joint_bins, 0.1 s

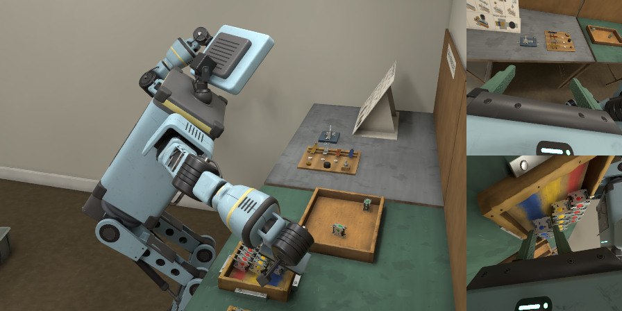R joints -6 109 7 49 -23 108 78, 386 -623 56, -9 71 -70, -89 27 38, 35. L joints 123 131 -47 111 -36 83 -34, 253 513 302, 72 -41 -56, -50 -86 -1, 110. Torso joints 280. Base. Camera 307 -1694 791, -3 92 -38, 100 3 -1

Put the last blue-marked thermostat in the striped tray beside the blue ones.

129 127 127 130 127 127 128 58 128 128 128 128 128 128 128 255 128 128 128 128
